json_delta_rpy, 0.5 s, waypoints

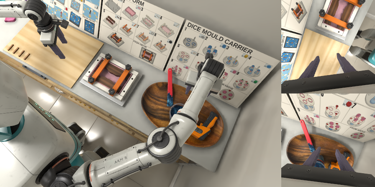R 623 -370 126, 4 -3 -100, 33 -94 4, 64. L 394 257 149, 0 0 -100, -76 -65 0, 75. Base. Camera 238 -361 962, 25 21 -94, 64 -77 0

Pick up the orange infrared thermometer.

{"right": {"position": {"x": -25.7, "y": -134.7, "z": -22.3}, "rotation": {"roll": -1.0, "pitch": -2.8, "yaw": -17.1}}, "left": {"position": {"x": -0.1, "y": 0.0, "z": -0.2}, "rotation": {"roll": 0.1, "pitch": 0.0, "yaw": 0.0}}}
